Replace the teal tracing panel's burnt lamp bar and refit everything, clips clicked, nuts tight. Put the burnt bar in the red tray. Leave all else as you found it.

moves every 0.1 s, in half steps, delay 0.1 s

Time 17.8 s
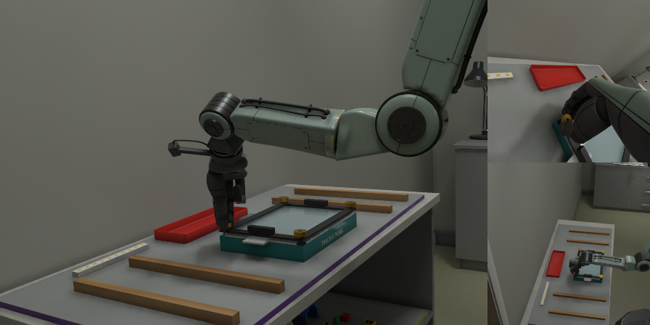C509 R486575535501600499494501600016t521538648i530572649m509574650r487548573e570523468

R504502501501438502500t499516495r500501497
R505502503499440503500
R505502503499442503500i499494498r500501497
R505502503501444502500
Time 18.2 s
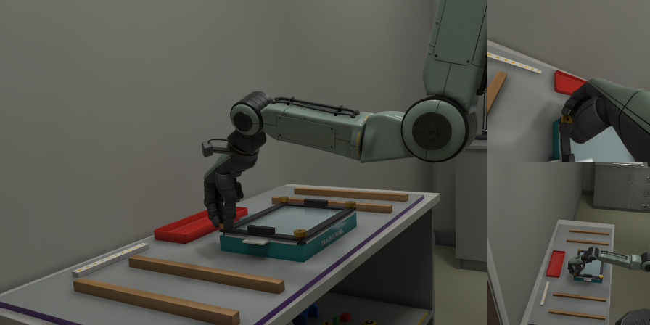C509 R486575535500600500448500585016t521538648i531573649m509574650r487550569e579525466

R505502503500444500500
R505502503498444501500t498515495r500501499
R505502503498444501500
R506502505498442501500
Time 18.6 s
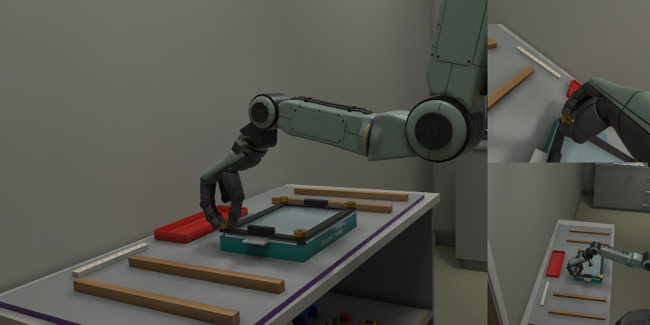C509 R486575535500600501417500556016t521538648i531573649m509574650r487551567e581525468

R504502505498442501500
R504502505498440501500
R504502505498436501500
R504502505498432501500
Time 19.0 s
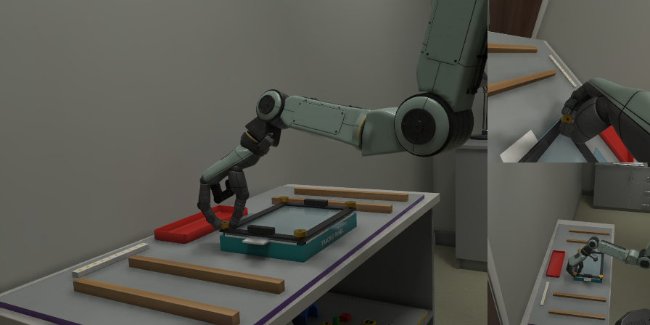C509 R486575535500600501401500514016t521538648i531573649m509574650r487551567e578523475

R504502505497428499500
R504502505497424499500
R504502505497422499500
R502502506497422499500
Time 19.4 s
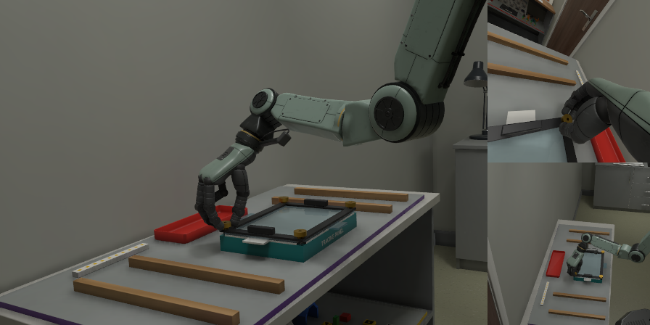C509 R487575535500600501408500460016t521539648i531573649m509574650r487551567e569518487

R502502506497422499500
R501502504497424499500
R501502504499426498500
R501502504499430498500
